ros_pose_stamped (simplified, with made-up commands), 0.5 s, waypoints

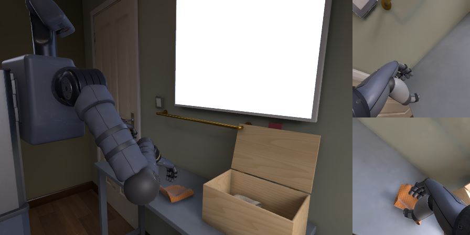R 429 -210 68, 3 -1 -100, 99 -14 3, 41, tips 15 19 125, 21 75 125, 4 75 125, -13 75 122, -28 77 110. L 580 240 153, 6 -2 -100, -94 34 -7, 51, tips 15 -14 124, 21 -80 126, 4 -80 126, -13 -80 121, -28 -82 109. Camera -224 -815 506, 77 62 -15, 63 -77 1
right_pose: {position: {x: 0.4295, y: -0.2101, z: 0.0680}, orientation: {x: 0.756, y: 0.654, z: 0.010, w: 0.012}}
right_gripper: {position: 0.0411}
right_thumb: {thumb_x: 0.0147, thumb_y: 0.0187, thumb_z: 0.1245}
right_index: {index_x: 0.0211, index_y: 0.0748, index_z: 0.1254}
right_middle: {middle_x: 0.0036, middle_y: 0.0747, middle_z: 0.1253}
right_ring: {ring_x: -0.0127, ring_y: 0.0754, ring_z: 0.1217}
right_little: {little_x: -0.0278, little_y: 0.0773, little_z: 0.1096}
left_pose: {position: {x: 0.5801, y: 0.2403, z: 0.1533}, orientation: {x: -0.574, y: 0.818, z: -0.026, w: 0.019}}
left_gripper: {position: 0.0510}
left_thumb: {thumb_x: 0.0149, thumb_y: -0.0139, thumb_z: 0.1244}
left_index: {index_x: 0.0210, index_y: -0.0798, index_z: 0.1256}
left_middle: {middle_x: 0.0041, middle_y: -0.0799, middle_z: 0.1258}
left_ring: {ring_x: -0.0130, ring_y: -0.0801, ring_z: 0.1213}
left_little: {little_x: -0.0278, little_y: -0.0825, little_z: 0.1091}

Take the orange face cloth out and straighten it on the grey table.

right_pose: {position: {x: 0.4281, y: -0.1956, z: 0.0260}, orientation: {x: 0.754, y: 0.657, z: 0.012, w: 0.014}}
right_gripper: {position: 0.0417}
right_thumb: {thumb_x: 0.0147, thumb_y: 0.0177, thumb_z: 0.1245}
right_index: {index_x: 0.0211, index_y: 0.0758, index_z: 0.1254}
right_middle: {middle_x: 0.0036, middle_y: 0.0757, middle_z: 0.1253}
right_ring: {ring_x: -0.0126, ring_y: 0.0755, ring_z: 0.1217}
right_little: {little_x: -0.0278, little_y: 0.0783, little_z: 0.1096}
left_pose: {position: {x: 0.5802, y: 0.2401, z: 0.1533}, orientation: {x: -0.574, y: 0.818, z: -0.026, w: 0.019}}
left_gripper: {position: 0.0509}
left_thumb: {thumb_x: 0.0150, thumb_y: -0.0142, thumb_z: 0.1244}
left_index: {index_x: 0.0209, index_y: -0.0793, index_z: 0.1256}
left_middle: {middle_x: 0.0041, middle_y: -0.0800, middle_z: 0.1258}
left_ring: {ring_x: -0.0129, ring_y: -0.0795, ring_z: 0.1213}
left_little: {little_x: -0.0278, little_y: -0.0827, little_z: 0.1090}
